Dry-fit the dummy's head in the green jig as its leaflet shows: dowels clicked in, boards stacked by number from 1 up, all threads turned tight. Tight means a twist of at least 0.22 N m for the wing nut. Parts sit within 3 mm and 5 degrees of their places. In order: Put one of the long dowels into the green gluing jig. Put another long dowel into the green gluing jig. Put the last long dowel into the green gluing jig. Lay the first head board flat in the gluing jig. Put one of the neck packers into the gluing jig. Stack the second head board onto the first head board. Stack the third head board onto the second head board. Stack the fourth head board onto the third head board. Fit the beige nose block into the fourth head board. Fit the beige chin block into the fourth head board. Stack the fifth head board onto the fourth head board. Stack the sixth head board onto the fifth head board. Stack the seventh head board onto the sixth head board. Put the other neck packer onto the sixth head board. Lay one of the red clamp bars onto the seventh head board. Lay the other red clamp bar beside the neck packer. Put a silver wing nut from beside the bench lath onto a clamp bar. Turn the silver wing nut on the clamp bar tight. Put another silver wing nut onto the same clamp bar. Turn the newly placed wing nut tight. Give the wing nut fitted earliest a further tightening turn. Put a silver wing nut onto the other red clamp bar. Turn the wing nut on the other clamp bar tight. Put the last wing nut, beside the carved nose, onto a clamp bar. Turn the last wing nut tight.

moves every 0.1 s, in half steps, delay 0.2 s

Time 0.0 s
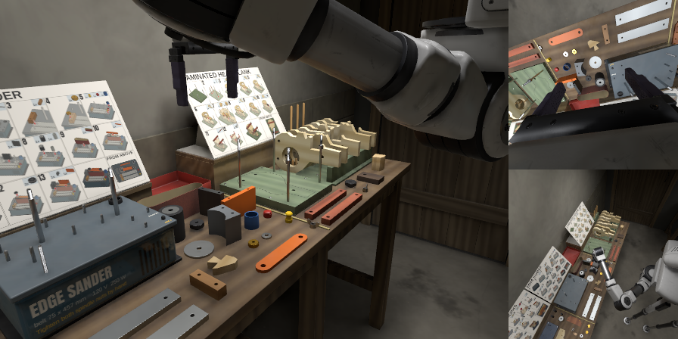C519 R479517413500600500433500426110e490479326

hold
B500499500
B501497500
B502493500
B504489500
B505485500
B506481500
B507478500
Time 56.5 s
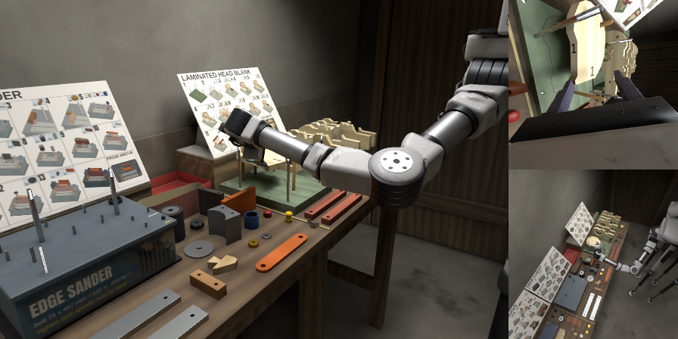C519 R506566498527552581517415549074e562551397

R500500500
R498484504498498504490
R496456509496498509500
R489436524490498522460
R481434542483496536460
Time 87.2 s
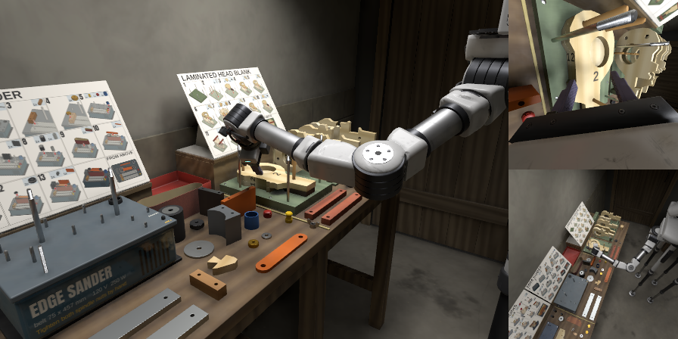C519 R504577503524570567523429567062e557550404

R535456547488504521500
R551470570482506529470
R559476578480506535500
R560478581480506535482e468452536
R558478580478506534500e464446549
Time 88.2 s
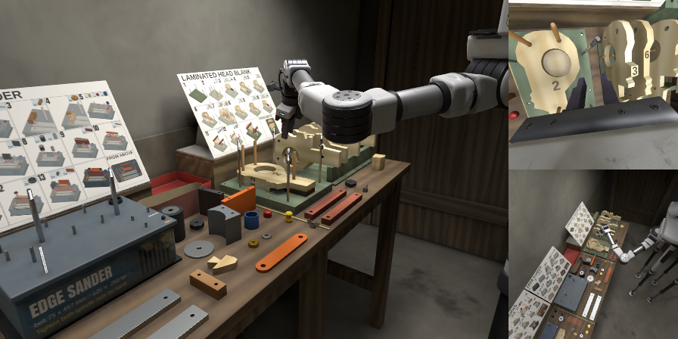C519 R526562533492591541554470579027e544527419

R553480571475508526500
R541496554480506519500
R523518531488504512500
R507528510
hold
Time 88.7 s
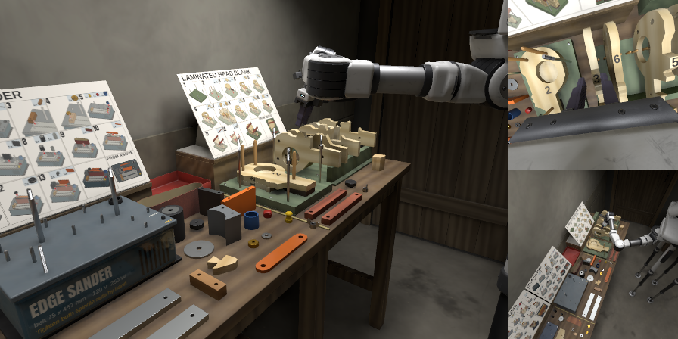C519 R539558551474594523563498578027e540510447

hold
hold
R500502500
hold
hold
hold
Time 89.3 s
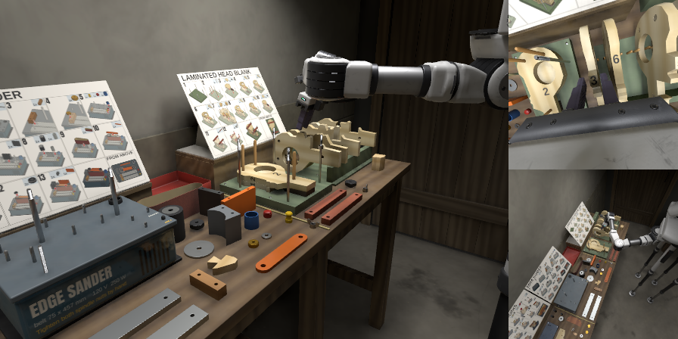C519 R539561551473594522563500578027e540511449

R501524498498500499500
R501550498498498499500
R500562500
R499552502
R500530500
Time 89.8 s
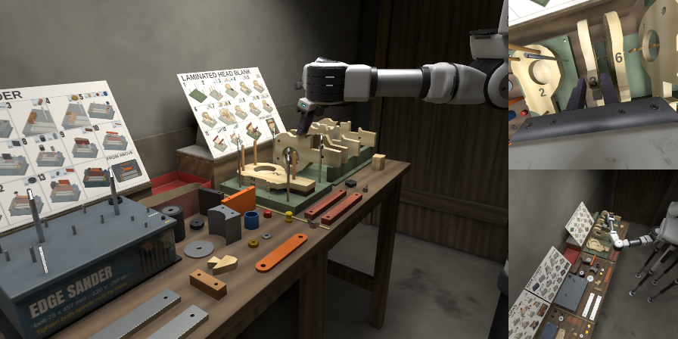C519 R539568551473594521562500578027e540513449

hold
R500500500
R500500500500500500473
hold
hold
hold
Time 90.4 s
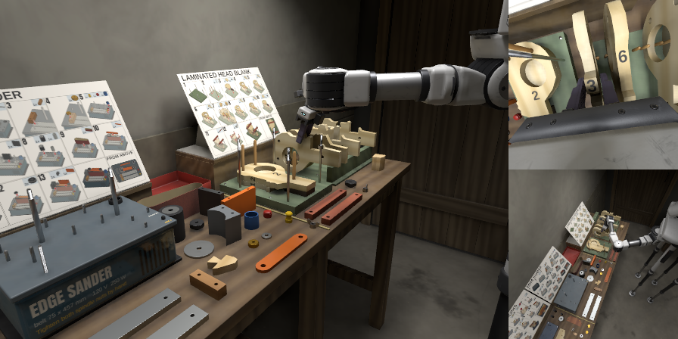C519 R539573551473594521562500578027e540517449

hold
hold
R500470500
R499438497501500498500
R494414489510500493500
R488412474523498489500
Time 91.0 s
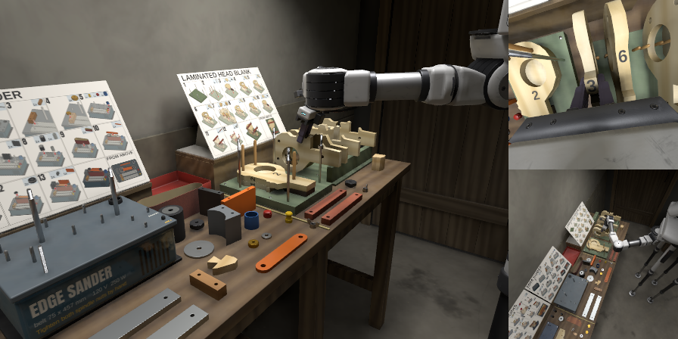C519 R539572551473594521562500578017e540516449

R475420453540496481500
R466432436552496473500e517570358
R456442429559496468500
R448446432563496465500
R437452436562498461500
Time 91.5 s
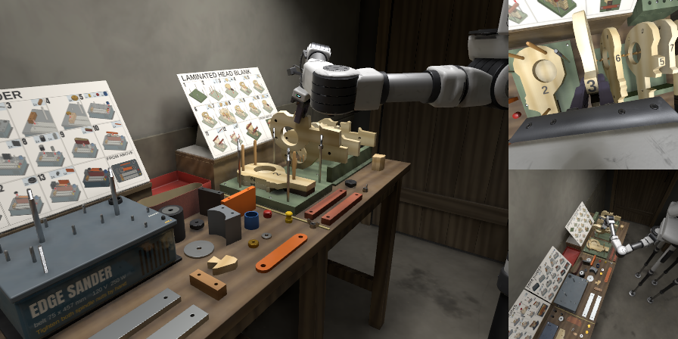C519 R535552542485589543559473576017e541518428

R430458437562500456500
R428468436560502455500
R432480438556504455500
R440512439551508457500
R449544443545510459500
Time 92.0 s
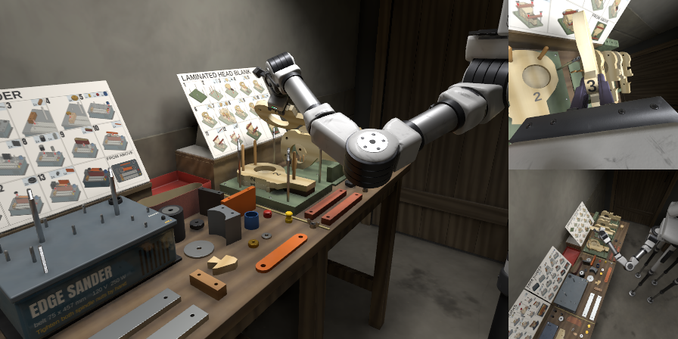C519 R519540525511554583539421547017e555547406

R455564444540510461500
R459568446537510464500
R469566457528508473500
R479562475519506482500
R490556489
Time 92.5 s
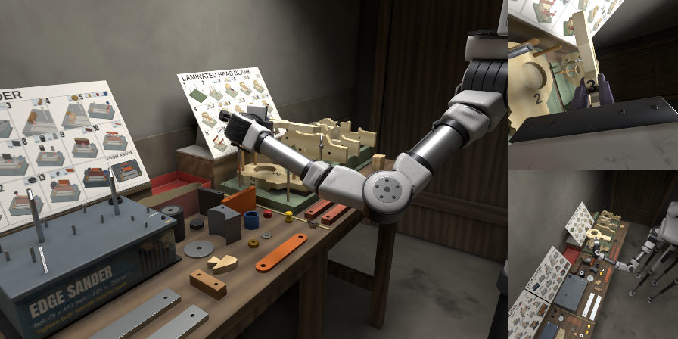C519 R506550510530511595508401509017e565568411

R497550497
R502530501500500500500
hold
R500500500
hold
